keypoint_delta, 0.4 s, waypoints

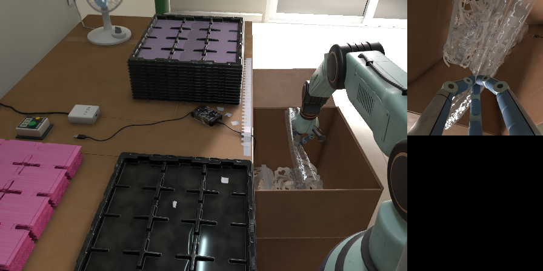R 367 840 961, 1 99 15, -100 0 8, 0, tips 0 -7 149, 7 5 148, -7 5 149. Camera 1428, 0 64 77, 100 0 0

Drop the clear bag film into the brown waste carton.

R499528499512499501487499503t500519489i480487486m520487485
